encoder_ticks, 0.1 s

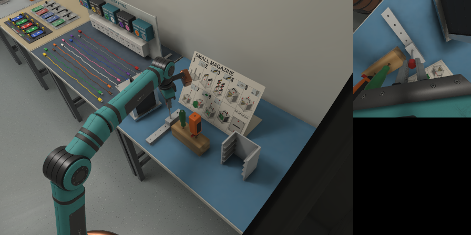R joints -5 17 77 0 86 34, 829 69 158, 0 0 -100, 49 87 0, 18. Base. Camera 174 -600 1142, 47 45 -76, 61 -78 -8
1989,2242,2919,2048,3030,2440,18,0,0,2048

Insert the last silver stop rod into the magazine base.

1989,2244,2873,2048,3073,2440,0,0,0,2048
